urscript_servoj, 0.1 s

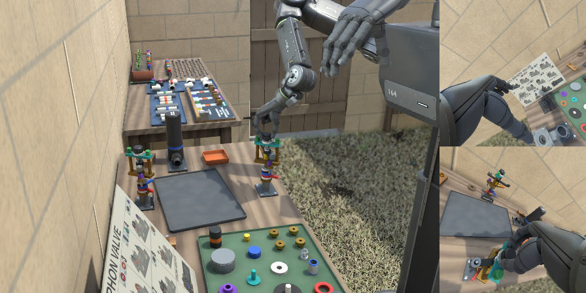R joints 125 34 -144 131 61 -72 138, 446 -209 1054, -1 1 -100, 77 -64 -1, 25, tips 14 19 105, 20 55 105, 5 57 104, -9 36 47, -18 35 43. L joints 152 53 -130 85 108 -73 24, 543 342 1388, 0 0 -100, -100 0 0, 81, tips 13 10 103, 18 -89 104, 3 -90 105, -11 -90 102, -24 -88 86. Torso joints 836. Base. Camera 904 849 1522, -26 -88 -40, -96 29 -3
servoj([2.1756, 0.6011, -2.5211, 2.2815, 1.0567, -1.2513, 2.4145]) # right
rq_move(176) # right
set_thumb([0.014, 0.019, 0.105]) # right
set_index([0.020, 0.055, 0.105]) # right
set_middle([0.005, 0.057, 0.104]) # right
set_ring([-0.009, 0.036, 0.047]) # right
set_little([-0.018, 0.035, 0.043]) # right
servoj([2.6608, 0.9176, -2.2741, 1.4766, 1.8805, -1.2691, 0.4168]) # left
rq_move(0) # left
set_thumb([0.013, 0.010, 0.103]) # left
set_index([0.018, -0.089, 0.104]) # left
set_middle([0.003, -0.090, 0.105]) # left
set_ring([-0.011, -0.090, 0.102]) # left
set_little([-0.024, -0.088, 0.086]) # left
set_torso([0.836])
set_base([0.000, 0.000, 0.0000])

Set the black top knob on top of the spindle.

servoj([2.1689, 0.9240, -2.5290, 2.3543, 0.7362, -0.9848, 1.7694]) # right
rq_move(169) # right
set_thumb([0.013, 0.019, 0.105]) # right
set_index([0.020, 0.057, 0.105]) # right
set_middle([0.005, 0.058, 0.104]) # right
set_ring([-0.009, 0.035, 0.047]) # right
set_little([-0.018, 0.034, 0.043]) # right
servoj([2.6620, 0.9168, -2.2743, 1.4793, 1.8795, -1.2689, 0.4195]) # left
set_base([0.000, 0.000, -0.0002])
